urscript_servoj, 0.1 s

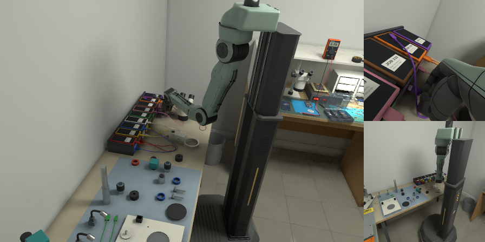R joints 58 10 83 -21 -60 55, 360 -517 775, 22 -5 -97, -23 -97 0, 0, tips 22 45 129, 25 62 131, 8 53 80, -13 50 71. Torso joints 693. Base. Camera 406 1177 1745, -9 -85 -52, -100 7 6
servoj([1.0086, 0.1768, 1.4474, -0.3617, -1.0422, 0.9647])
rq_move(255)
set_thumb([0.022, 0.045, 0.129])
set_index([0.025, 0.062, 0.131])
set_middle([0.008, 0.053, 0.080])
set_ring([-0.013, 0.050, 0.071])
set_torso([0.693])
set_base([0.000, 0.000, 0.0000])

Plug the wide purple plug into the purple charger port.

servoj([1.0026, 0.1841, 1.4377, -0.3662, -1.0405, 0.9729])
set_thumb([0.023, 0.048, 0.127])
set_index([0.026, 0.059, 0.129])
set_middle([0.008, 0.053, 0.081])
set_base([0.000, 0.000, 0.0002])
